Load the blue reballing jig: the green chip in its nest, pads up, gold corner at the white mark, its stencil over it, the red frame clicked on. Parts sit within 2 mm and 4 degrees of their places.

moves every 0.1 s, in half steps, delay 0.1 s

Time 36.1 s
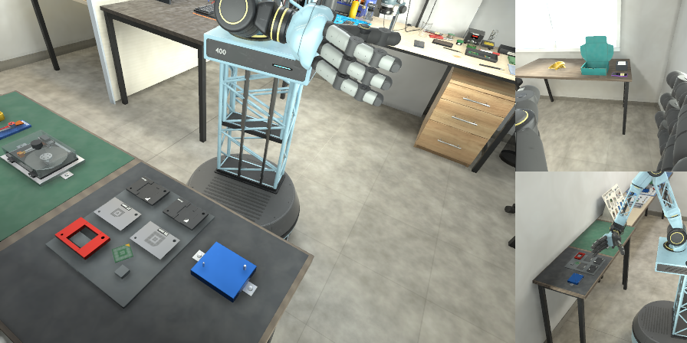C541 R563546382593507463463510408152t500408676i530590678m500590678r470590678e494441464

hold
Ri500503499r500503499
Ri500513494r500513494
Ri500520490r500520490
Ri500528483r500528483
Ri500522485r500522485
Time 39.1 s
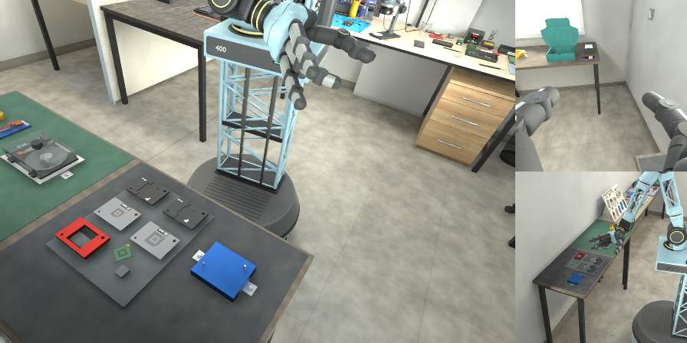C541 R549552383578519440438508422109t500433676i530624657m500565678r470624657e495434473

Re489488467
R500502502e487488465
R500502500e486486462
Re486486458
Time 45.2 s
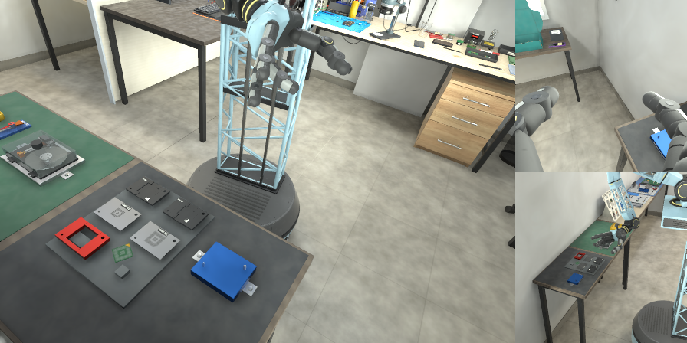C541 R536557383560530425421507439110t500432676i530625656m500565678r470625656e472428400

R500500500500500502500e498502486
Re496502486
Re496504486
Re498504488
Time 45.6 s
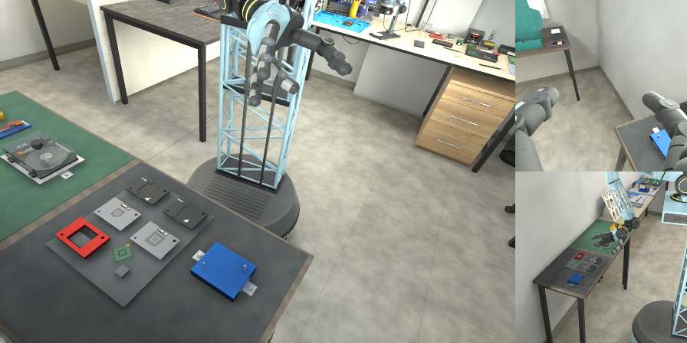C541 R536557383559530425421507439110t500432676i530625656m500565678r470625656e471429397

Re501502490
Re499502492
R500498502e499500494
Re499500496
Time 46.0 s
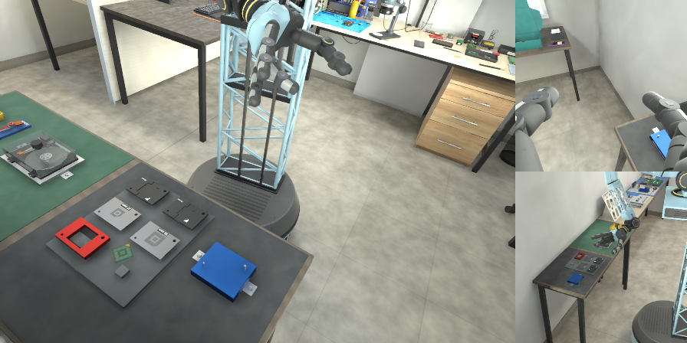C541 R536557383559530425421507439110t500432676i530625656m500565678r470625656e471430395

R500498500
hold
hold
hold
R484504500502508502500
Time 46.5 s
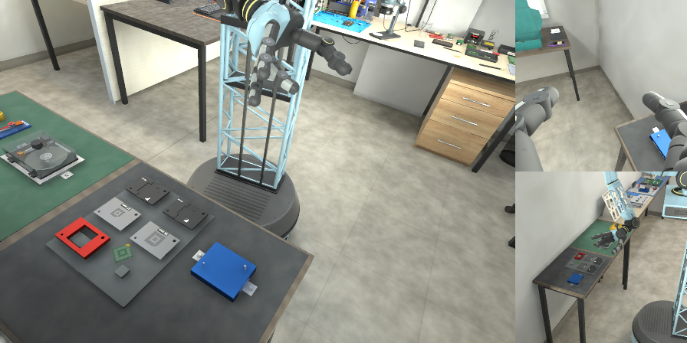C541 R536557383559530425421507439110t500432676i530625656m500565678r470625656e471430395

R468510503507516505500
R460514504507520507500
R462514501507522507500
R462514501509522505500
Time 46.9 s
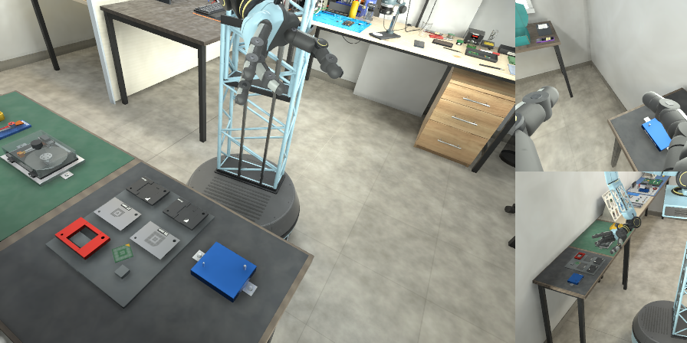C541 R529559383549535421414506449110t500432676i530625656m500565678r470625656e468431396

R462514501509522505500
R462514501509522505500
R464512501509522507500
R464512501509522505500
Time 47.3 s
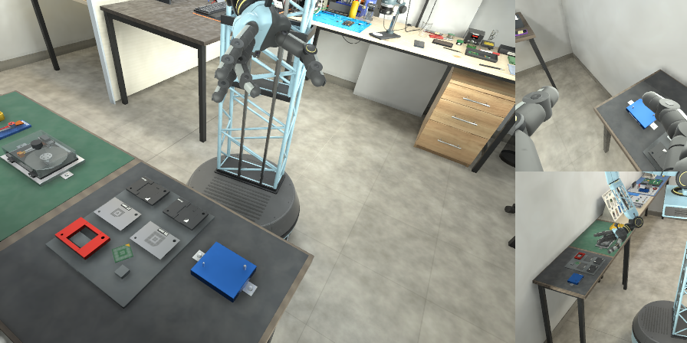C541 R520563383535542416407506465110t500432676i530625656m500565678r470625656e465431397

R464514499509522505500
R462514499509522505500
R464512499509520505500
R472510500507516503500
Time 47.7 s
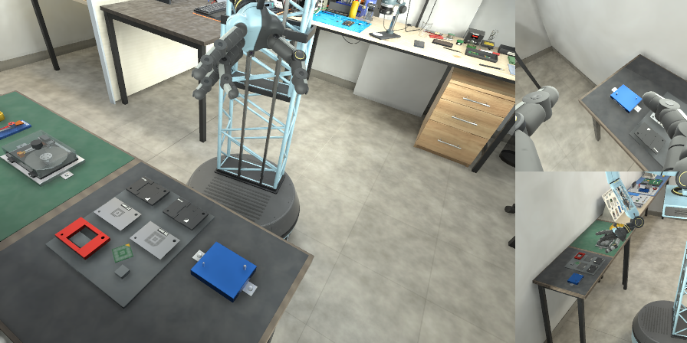C541 R512566383519549415402504480110t500432676i530625656m500565678r470625656e463431398

R480508501504512501500
R484508502504510501500e450514517
R484508502506510501500e401524540
R484504500e411522541
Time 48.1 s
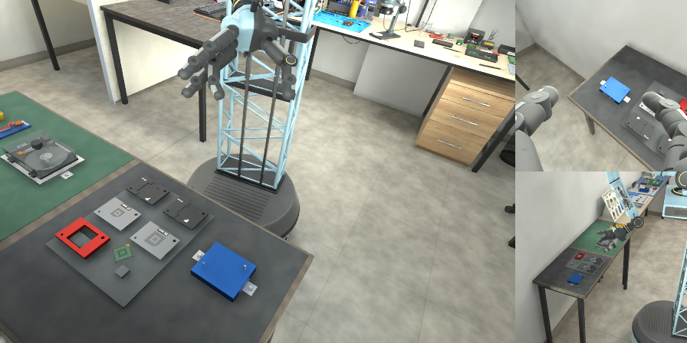C541 R508568383512552415401504489110t500432676i530625657m500565678r470625656e458433399

Re455510523
R502498498500500500500
hold
hold
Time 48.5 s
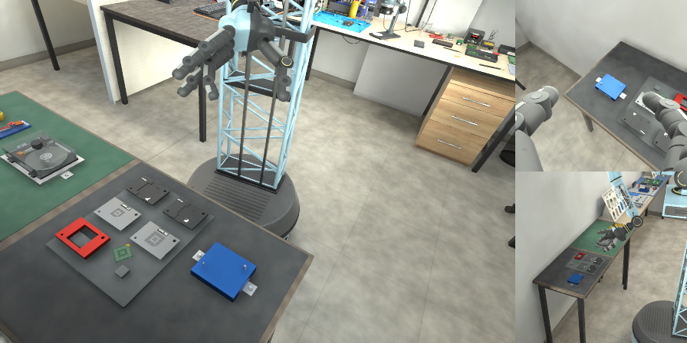C541 R506568383509554416400504492110t500432676i530625656m500565678r470625656e447436405

R497506507502500500500e470518516
R497512510504502499500e419540544
R497512508504504499500e390558566
R492504503502504500500e383566583
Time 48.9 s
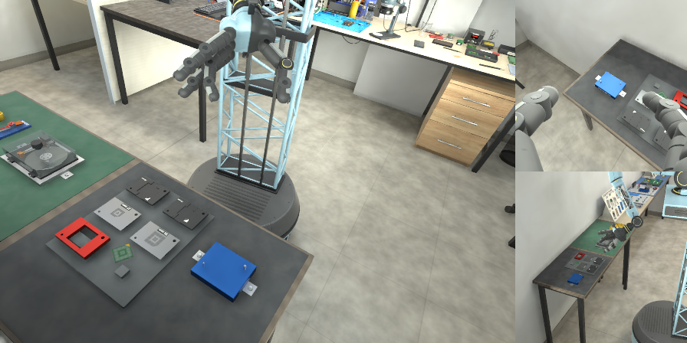C541 R506570384508555417400503493110t500432676i530625656m500565678r470625656e439440409

R491496495e390564592
R493492493498502498500e404562590
Re426560579
R498502502500500498500e441558571
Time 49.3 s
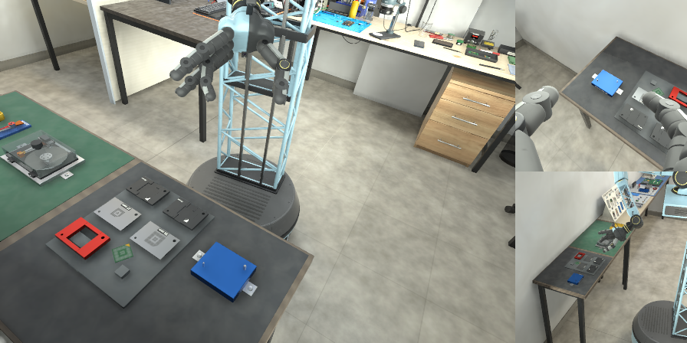C541 R504570384505556417400503496110t500432676i530625656m500565678r470625656e413456431

R500502500500500500500e451556566
R500502500e455556565
R497494496e462546562
Re477528540
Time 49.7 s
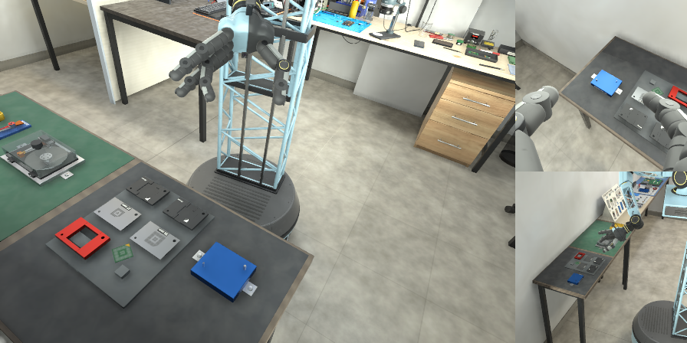C541 R504570383504556417400503497110t500432676i530625656m500565678r470625656e406465441

hold
hold
hold
hold
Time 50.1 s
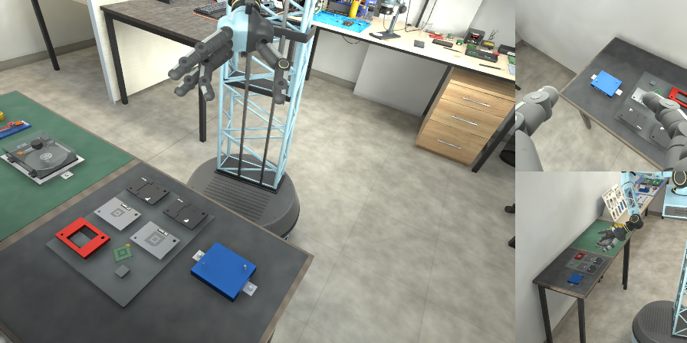C541 R503569383505556417400503497110t500432676i530625656m500565678r470625656e403469446

R500500500500500498500
R502500498
R506500497499500496500e503496493
R509500495499500494500
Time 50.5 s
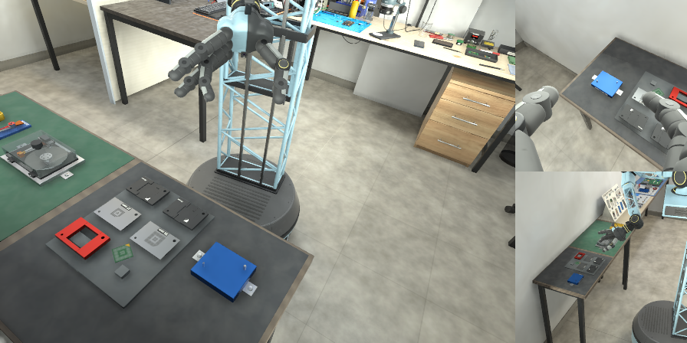C541 R504569383505555417400504497110t500432676i530625656m500565678r470625656e403469446

R511500492499498494500
R513498492499498492500e503494493
R515496490499498490500e505492491
R520498487498498488500e503494492
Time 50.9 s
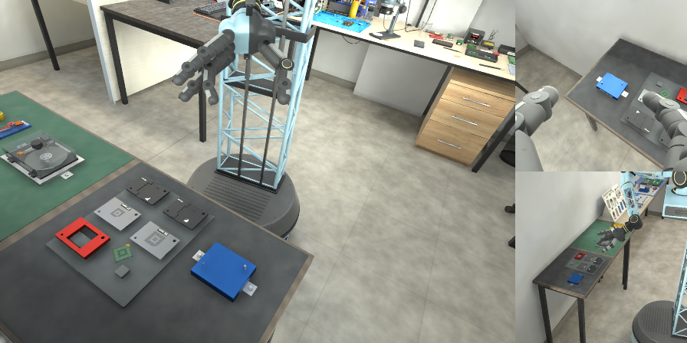C541 R506569381509554416401510496110t500432676i530625656m500565678r470625656e404468445

R522498487500496486500e508492489
R524498486500496484500e506488487
R526498486500496484500e506490487
R528496486502494484500e507490491
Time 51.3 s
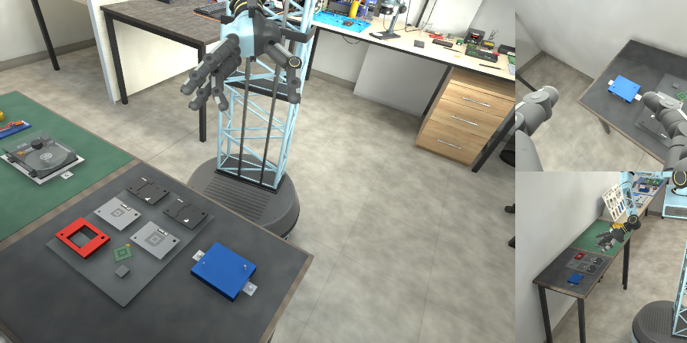C541 R511569378517552416402521493110t500432676i530625656m500565678r470625656e405466442

R530496486501494482500e507488489
R532496485503494479500e510486484
R534498485505494479500e512486482
R536496485505492479500e510484484
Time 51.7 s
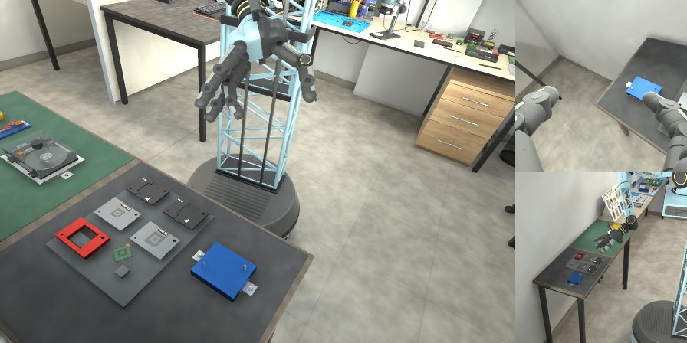C541 R518568375528551418407535490110t500432676i530625656m500565678r470625656e407464439

R536496487505492479500e512484482
R539498488507490479500e512482482
R539498488509490479500e514482482
R539498490511490478500e514482482
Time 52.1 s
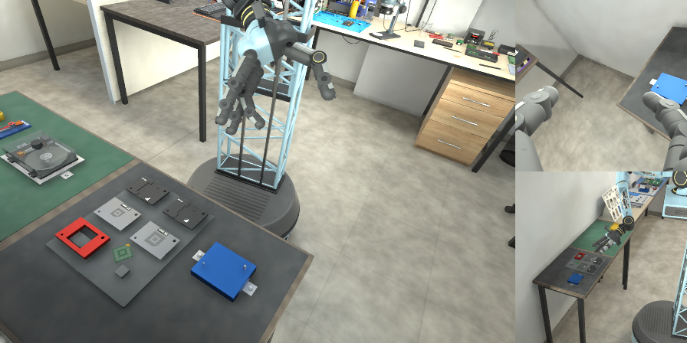C541 R527567372541549423414550486110t500432676i530625656m500565678r470625656e410460435

R540500494513490480500e515482480
R540500494515490480500e517478477
R540502496518488481500e517480479
R538504499520488483500e517482477
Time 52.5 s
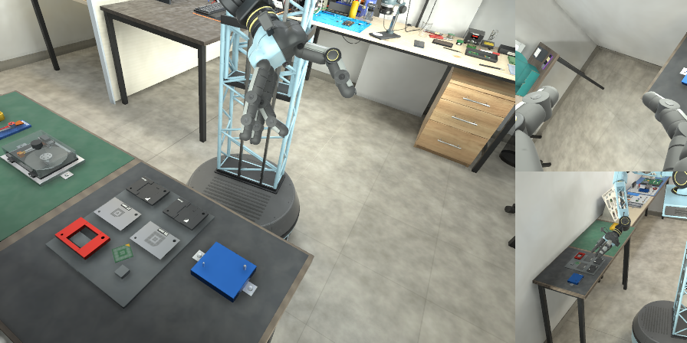C541 R536568371554549431425564486110t500432676i530625656m500565678r470625656e414457430

R535504501520488483500e517480477
R533504501522488485500e521476477
R533506503525490488500e523478477
R529510504527490490500e519478479
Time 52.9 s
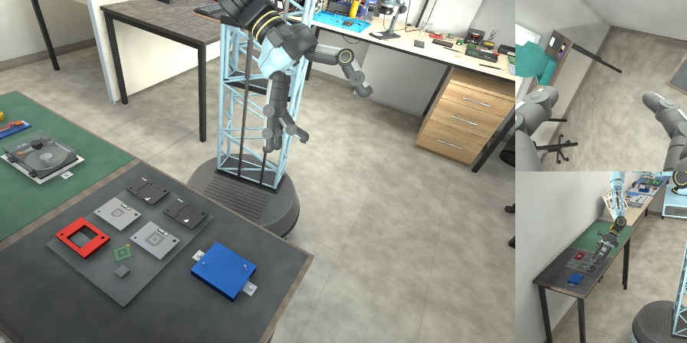C541 R544569371565552444434575492110t500432676i530625656m500565678r470625656e418453425

R525510505527490492500e521478479
R519512505528490496500e521474479
R515514508530492500500e525478478
R511516507531494502500e525476478
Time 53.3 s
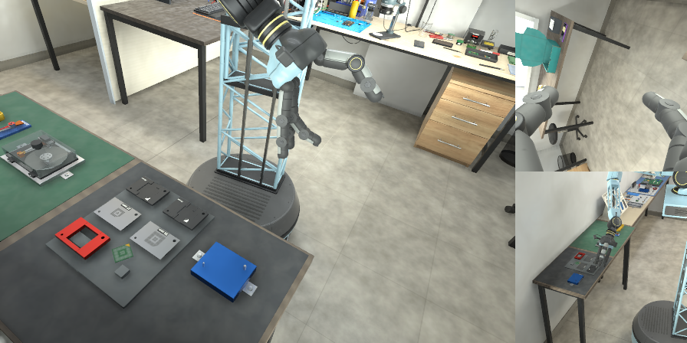C541 R550572373571558461438578503110t500432676i530625656m500565678r470625656e423449421

R507514505531494504500e531474475
R503516504529496508500
R496516501530498512500
R492516499530500514500
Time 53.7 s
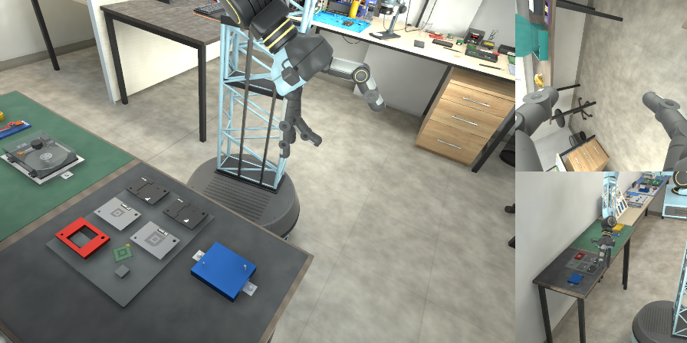C541 R551576374570568477435573519110t500432676i530625656m500565678r470625656e429444416

R485514496529504516500e531478479
R481516497529506518500e528478482
R472516490530508524500e533474479
R472512488526508525500e535474479
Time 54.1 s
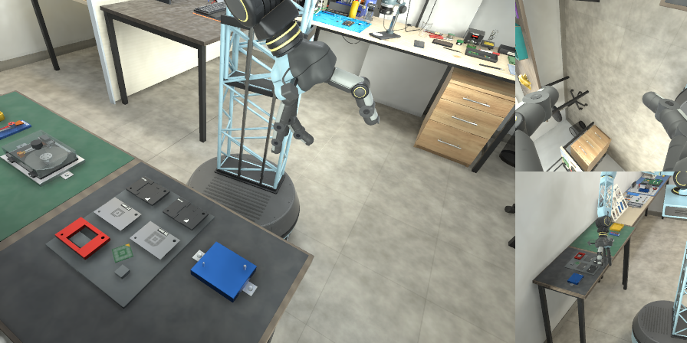C541 R548579374563577489429562534110t500432676i530625656m500565678r470625656e433440413

R470514490524510525500e535476479
R465514495522514527500e534480481
R459516498520514529500e530482484
R456518500518516530500e530486484
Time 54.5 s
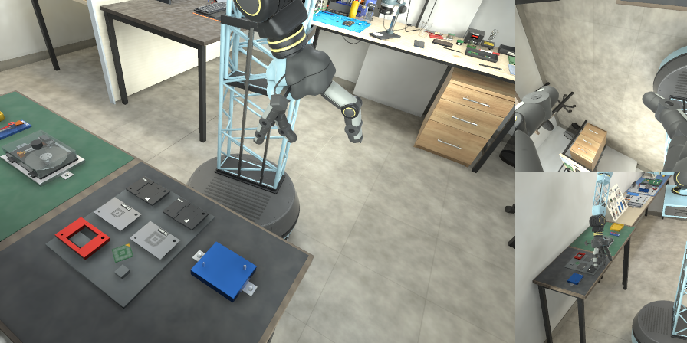C541 R540583372544590501423537552110t500432676i530625656m500565678r470625656e441435408

R454516501517518532500e530488484
R452514501515518532500e526490486
R451512497513518533500e528488486
R448508491509520533500e528490486
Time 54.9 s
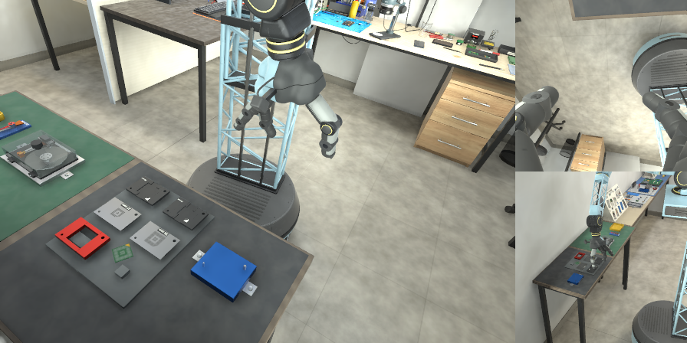C541 R530586372526596508425516564110t500432676i530625656m500565678r470625656e444434406

R448504487505522534500e530488486
R449500485503522532500e530490486
R449496483501520532500e527490488
R449494483499520533500e527492488
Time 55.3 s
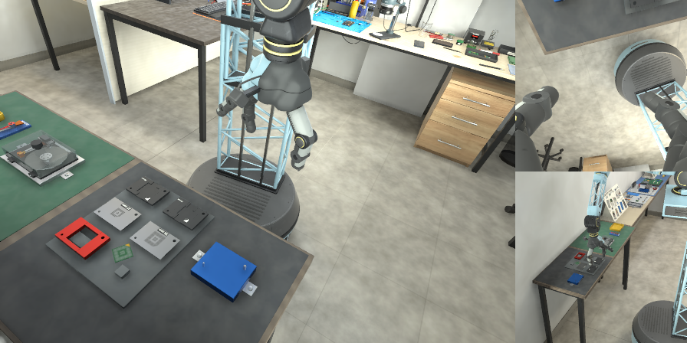C541 R518587370505599510435495576110t500432676i530625656m500565678r470625656e450432404

R451492483496522531500e523490491
R449492483496524527500e523492491
R449492485493524525500e517494494
R449492485491522525500e515494494
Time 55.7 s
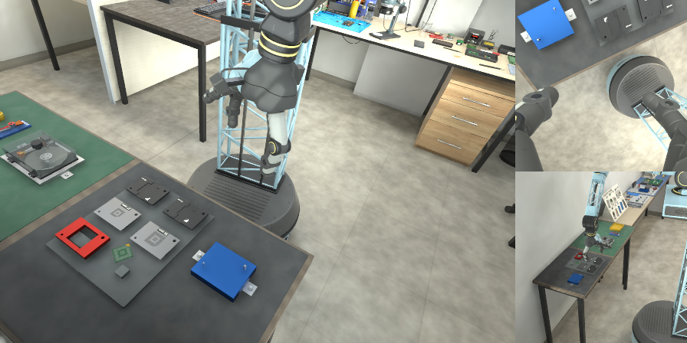C541 R505585366483598509454484587110t500432676i530625656m500565678r470625656e455430402

R452490487491522523500e517494494
R456488486491522523500e515494494
R458488486491520521500e515496494
R460488486491518520500e515498494
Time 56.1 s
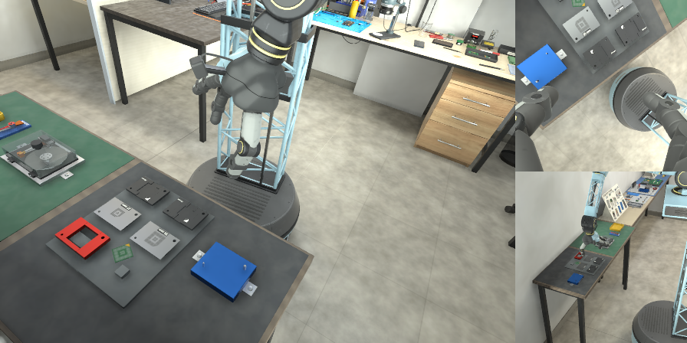C541 R495583362467594507472483595110t500432676i530625656m500565678r470625656e457429401

R464488485490518518500e512496496
R466486487488516518500e512496496
R468486488488514518500e512494496
R472486490490514516500e510496497
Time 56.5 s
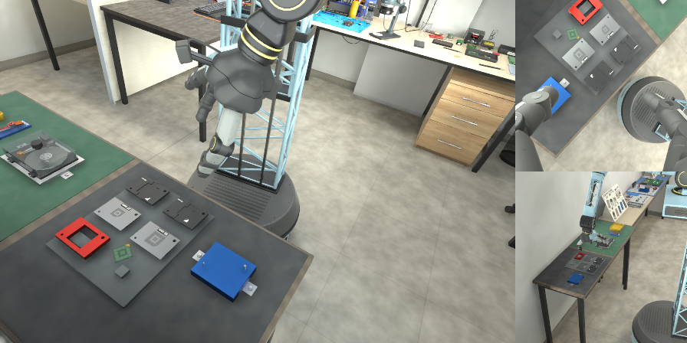C541 R486580359456590505487488598110t500432676i530625656m500565678r470625656e459428400

R474488490492512513500e510498497
R476490489492510511500e510498497
R479488491492510511500e508498497
R482488490491508509500e508498497
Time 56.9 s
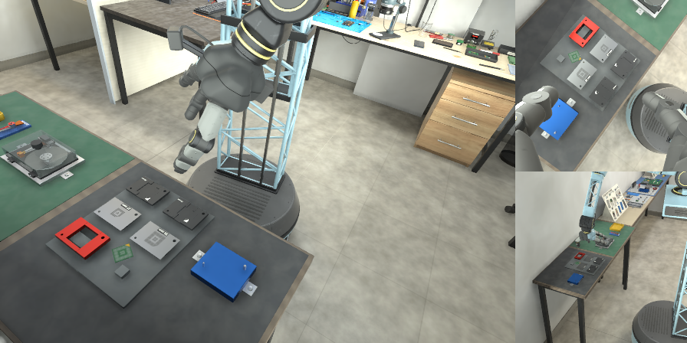C541 R480578357448586504497494600110t500432676i530625656m500565678r470625656e461427399

R487490494493506507500e508500497
R489492495495506507500e504498499
R491494495497504507500
R492496497497502505500
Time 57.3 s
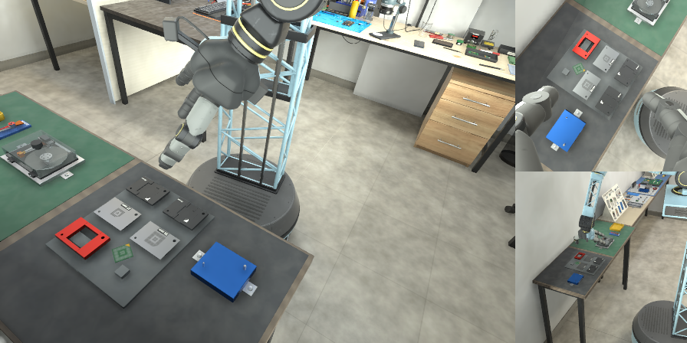C541 R477576355444583502502499600110t500432676i530625656m500565678r470625656e462427399

R496496499498502502500
hold
R498500500
hold
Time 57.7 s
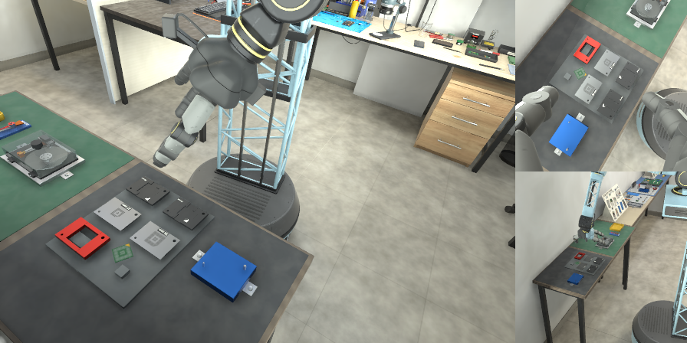C541 R477575355443582502503500600110t500432676i530625656m500565678r470625656e462427399

hold
hold
R491508507499504496500t500506500m500496500
R478518519499508490500t500509500m500493500
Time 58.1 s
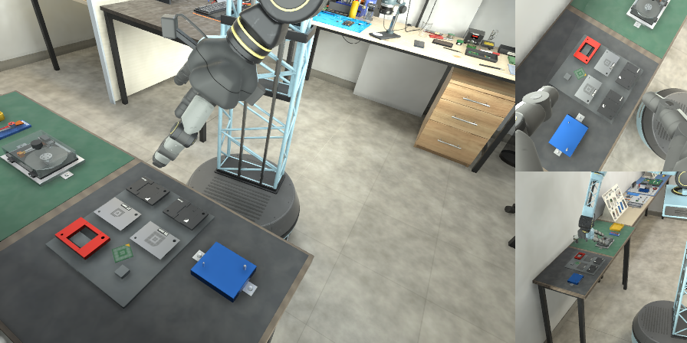C541 R476576356444583503504500600108t500433676i530625656m500565678r470625656e461427399

R459534538497514482500t500512500m500490500
R443548555497520476500m500489500
R434558562496524472500t500506500m500488500
R432566564495526468500t500504500m500488497
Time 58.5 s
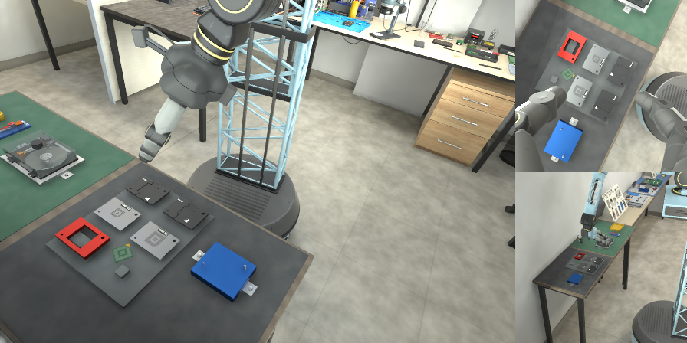C541 R465586366458590508518500598085t500444676i530625656m500552678r470625656e444430407

R438574559494526469500t500505500m500488491e385542571
R443584555492526469500t500507500m500492493e391556574
R456594545490526469500t500509495m500495493e403572572
R466602531488524471500t500511490m500498496
